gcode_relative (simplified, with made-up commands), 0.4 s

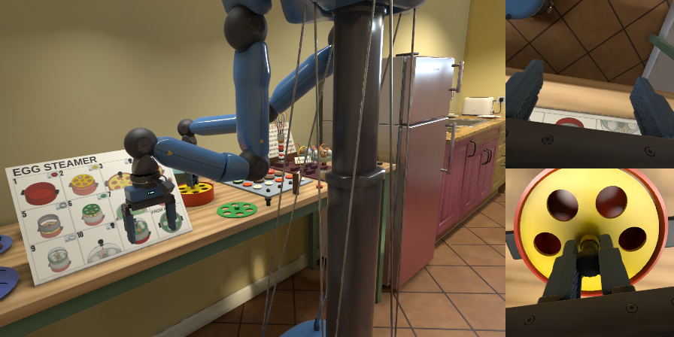R 514 188 78, 0 0 -100, 32 -95 1, 23. L 121 513 107, 0 1 -100, 0 100 1, 94. Base. Camera -615 765 446, 76 -60 -25, -63 -78 -5

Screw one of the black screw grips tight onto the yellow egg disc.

T1 G91 G1 X0.0 Y0.0 Z0.0 A0.0 B0.1 C-28.1 S0.1
